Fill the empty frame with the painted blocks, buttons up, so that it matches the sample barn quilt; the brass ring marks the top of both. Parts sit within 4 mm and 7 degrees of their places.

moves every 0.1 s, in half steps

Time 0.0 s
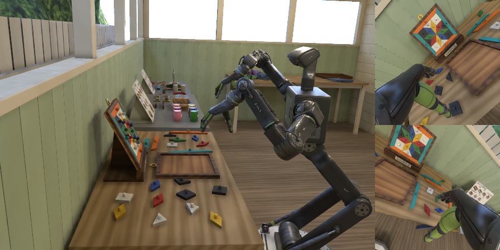C516 R560586706501600500401501513096t515488623i521606624m504606625r487607622l472604602e615538775 L536601597500600500599500487096t515512623i521394624m504394625r487393622l472396602e601603557

R502498503 L502498503
hold
Ri501500500r500489501l500498501
R503498500i502500500m501500500r500458494l502476507 L503496500
Ri502500500m502500500r502437467l506446496
Rr503450448l507439468
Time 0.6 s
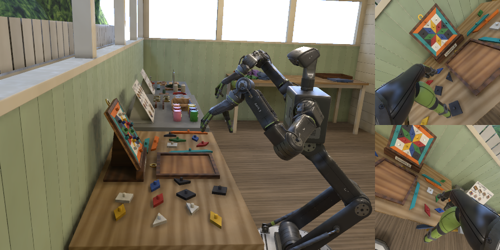C516 R560586706501600500401501513096t515488623i523605624m505606625r487576620l473589608e615538775 L536601597500600500599500487096t515512623i521394624m504394625r487393622l472396602e601603557

Rl505462455
Rl501489465
Rl500500486
Rt500501500i501499500m500499500r500501495l500501494
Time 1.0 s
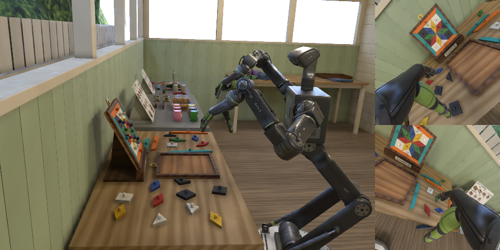C516 R560586706501600500401501513096t515488623i523606624m506606625r490540571l478538563e615538775 L536601597500600500599500487096t515512623i521394624m504394625r487393622l472396602e601603557

R499504508t500512501i500485501m500488500
R494510518500502500500i500485501r500500497
R485520532500506500500t500514501i500487500m500488500
R476530547500508500500t500512500i500489500m500488500
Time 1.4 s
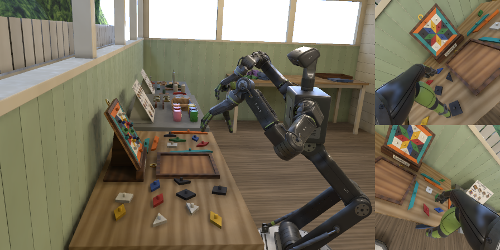C516 R559587709501600500401501515080t515499624i523591625m506595625r490540567l478539560e614540777 L536601597500600500599500487096t515512623i521394624m504394625r487393622l472396602e601603557

R469538558498510501500t500513500i500488500m500488500
R464542564498512501500t500512500i500488500m501488500
R462544568501512502500t500511500i500488500m501488500
R462546568501512502500t500510500i500495500m500488500e503528523
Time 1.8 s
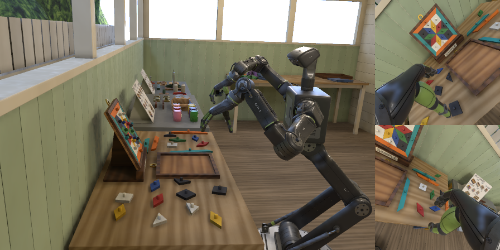C516 R550597723501600500403501523047t515515624i523575625m507579625r490540566l478539560e615547784 L536601597500600500599500487096t515512623i521394624m504394625r487393622l472396602e601603557

R464546567500512500500t500508500i500495500m500495500
R464544567500512500500t500502500m500496500
R462546568501512502500t500503500m500498500
R462546568501512502500t501509498i500495499m500494498r500500499l500500499
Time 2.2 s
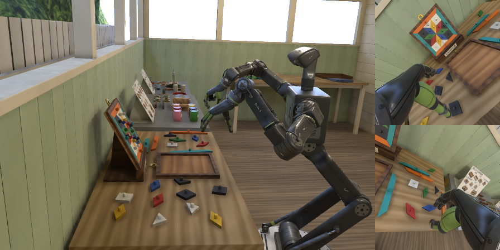C516 R542607735501600500405501531035t515522624i523571625m507572625r490540566l478539560e615554788 L536601597500600500599500487096t515512623i521394624m504394625r487393622l472396602e601603557

R462546568501512502500t500501500i500499500m500499500
R462546568501512502500t500499500e497524510
R462546568500512500500l501500500
R464544564500512500500i500501500
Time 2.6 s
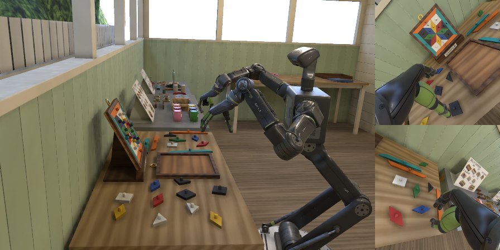C516 R532618752501600500409501541031t515524624i523569625m507570625r490540566l479539559e614560791 L536601597500600500599500487096t515512623i521394624m504394625r487393622l472396602e601603557

R464546567501512502500
R464546567500512503500
R464544567500512503500
R462544568501512502500e482522494
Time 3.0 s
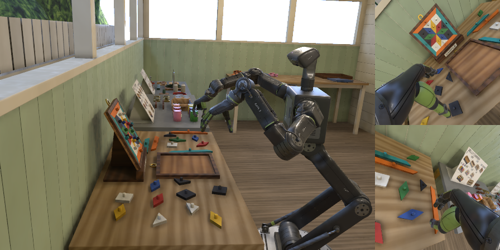C516 R523629766500600499413501549031t515524624i524570625m507570625r490540566l479539559e612567792 L536601597500600500599500487096t515512623i521394624m504394625r487393622l472396602e601603557

R462546565501512502500
R462546565501512502500
R467546562501512502500
R470548552501510502500
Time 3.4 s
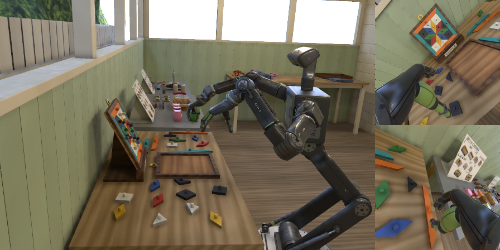C516 R515638779500600500417500556031t515524624i524570625m507570625r490540566l479539559e607573789 L536601597500600500599500487096t515512623i521394624m504394625r487393622l472396602e601603557

R477548541500508500500
R484546531500506500500
R489538521
R494530515501502502500e490514490
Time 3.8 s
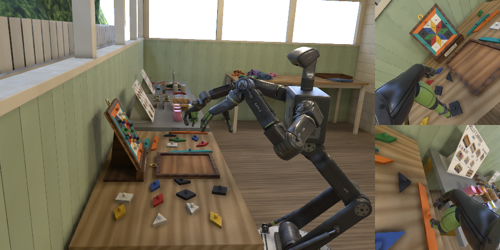C516 R510650788501600500420501560031t515524624i524570625m507570625r490540566l479539559e603580787 L536601597500600500599500487096t515512623i521394624m504394625r487393622l472396602e601603557

R498520507
R500510503
R503506500
hold
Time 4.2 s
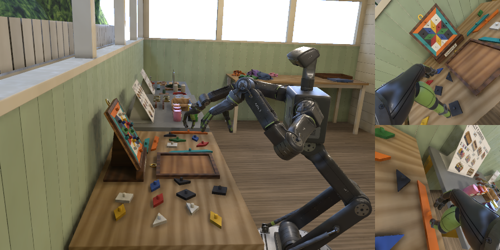C516 R509653789500600500420500561031t515524624i524570625m507570625r490540566l479539559e602581786 L536601597500600500599500487096t515512623i521394624m504394625r487393622l472396602e602603557

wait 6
R503496500
hold
hold
R502498499
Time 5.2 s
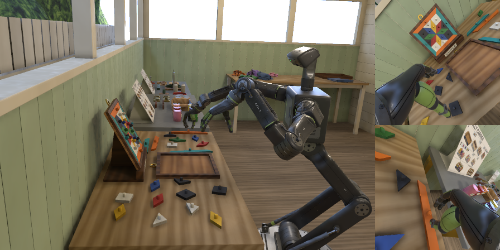C516 R509653789500600500421500561031t515524624i524570625m507570625r490540566l479539559e602581786 L536600597500600500599500487096t515512623i521394624m504394625r487393622l472396602e602603557

R498500494498500501500
R496502488497500502500
R496506488
R498510491
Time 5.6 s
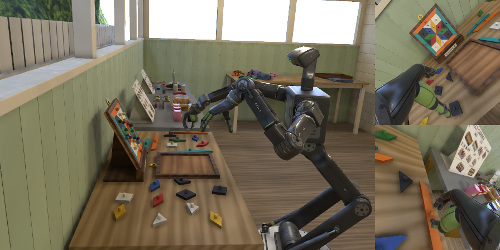C516 R508654787499600499421500561031t515524624i524570625m507570625r490540566l479539559e601582785 L536601597500600500599500487096t515512623i521394624m504394625r487393622l472396602e602603557

R499512496
R500510500
R503506500
R503504500
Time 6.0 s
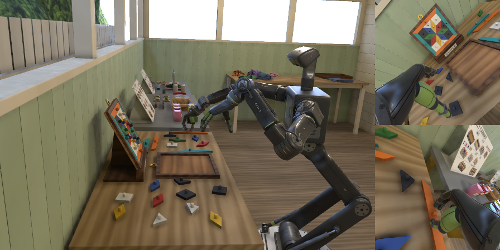C516 R508657786499600499421500561031t515524624i524570625m507570625r490540566l479539559e600583785 L536601597500600500599500487096t515512623i521394624m504394625r487393622l472396602e602603557

hold
hold
hold
Rt500505500i500495500m500495500
R502500499
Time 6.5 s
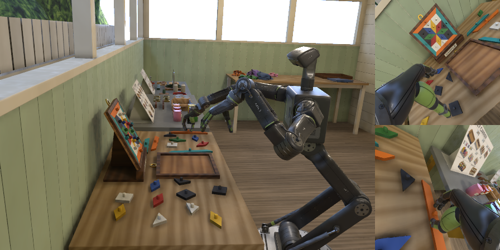C516 R508657786499600499421500561027t515526624i524567625m507568625r490540566l479539559e600584785 L536601597500600500599500487096t515512623i521394624m504394625r487393622l472396602e602603557

Ri500495500m500495500
Rt500504500i500495500m500495500
Ri500495500m500495500
Rt500503500i500495500m500494500
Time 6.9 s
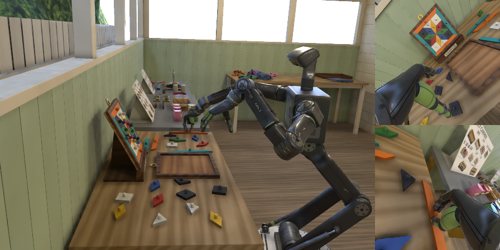C516 R508657786499600499421500561016t515530624i524561625m506561626r490540566l479539559e600584784 L536601597500600500599500487096t515512623i521394624m504394625r487393622l472396602e602603557

Rt500504500i500495500m500494500
Ri500495500m500494500
Rt500504500i500495500m500494500
Rt500499500i500495500m500499499
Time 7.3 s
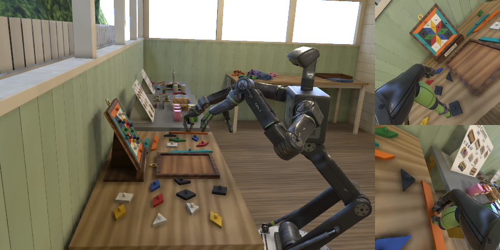C516 R508657786499600499421500561008t515533625i524555626m507556627r490540566l479539559e600584784 L536601597500600500599500487096t515512623i521394624m504394625r487393622l472396602e602603557

Ri500494500
Rt500506498i500499499m499496498
Rt500511497i499498498m499494498r500501498l500501498
Rr500500497l500500497
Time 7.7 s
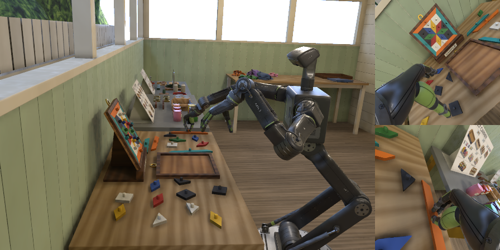C516 R508657786499600499421500561007t515533624i524553625m506555625r490540565l479539559e600584784 L536601597500600500599500487096t515512623i521394624m504394625r487393622l472396602e602603557

hold
Rr500500497l501500498
R501494502t501508498r500500497l501501498
R501474502l501501498
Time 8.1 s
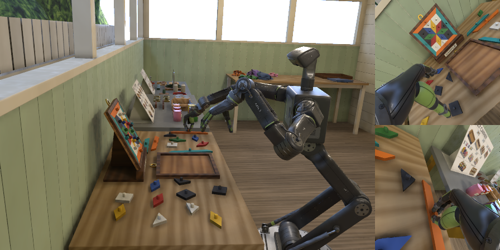C516 R508657786499600499420500561006t515534624i524554625m506556626r490540561l479540555e600584784 L536601597500600500599500487096t515512623i521394624m504394625r487393622l472396602e602603557

R503452498r500500497l500500498
R506446482500494500500
R509450463500486500500t500507498r499501498l500501498e508468504
R512462435498478501500t499507498e508472504
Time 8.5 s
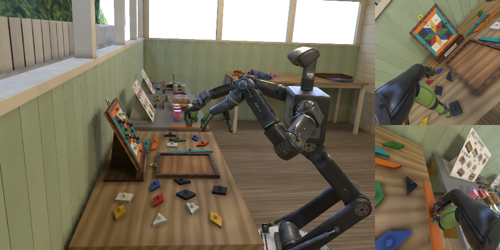C516 R509646780499600499416500555006t516534624i524554625m506556626r490540558l479540553e602578786 L536600597500600500599500487096t515512623i521394624m504394625r487393622l472396602e602603557

R516474411498472501500l500501499e507478502
R520484393498466501500r500502499e502484499
R523494380500460503500e495490494
R523498377500460503500e491494489
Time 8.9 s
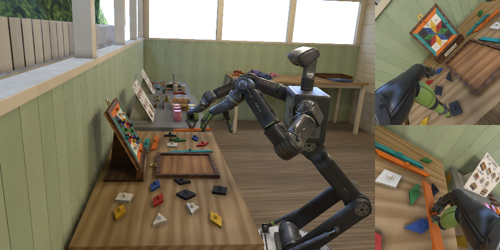C516 R513644759498600498406499534006t516534624i524554625m506556626r490542557l479541552e603574786 L536601597501600500599499487096t515512623i521394624m504394625r487393622l472396602e602603557

R524498379498460501500e484498482
R523498380498460501500e480498478
R523498377497460502500e475498471
R523498380497460502500e476496470
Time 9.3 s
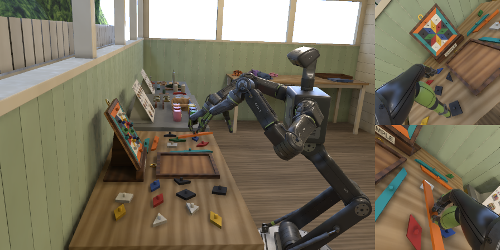C516 R518644729497600497400497501006t516534624i524554625m506556626r490542557l479541552e599573781 L536601597500600500599500487096t515512623i521394624m504394625r487393622l472396602e601603557

R524498379496460501500e472500464
R523498377497460500500e469502458
R523498380498460501500e467504452
R523498380497460502500e468504449
